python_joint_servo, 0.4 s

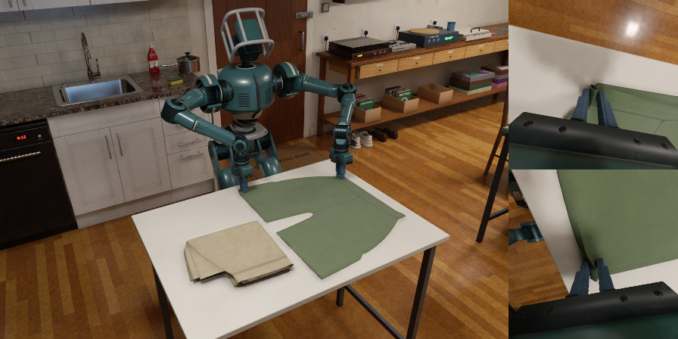R joints 100 47 -124 109 -96 61 -28, 434 -220 814, 7 0 -100, 100 2 7, 16. L joints 84 37 -100 81 84 -72 -44, 543 209 814, 8 0 -100, 100 0 8, 16. Torso joints 355. Base. Camera 1829 -826 1722, -80 38 -47, 44 90 -3
right.servo_j([1.743, 0.814, -2.157, 1.904, -1.678, 1.070, -0.491])
right.gripper.move(0.016)
left.servo_j([1.459, 0.644, -1.748, 1.409, 1.466, -1.259, -0.774])
left.gripper.move(0.016)
torso.move(0.355)
base.move(0.000, 0.000, 0.000)

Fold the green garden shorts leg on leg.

right.servo_j([1.733, 0.805, -2.152, 1.879, -1.668, 1.064, -0.508])
right.gripper.move(0.010)
left.servo_j([1.451, 0.631, -1.746, 1.377, 1.472, -1.255, -0.794])
left.gripper.move(0.009)
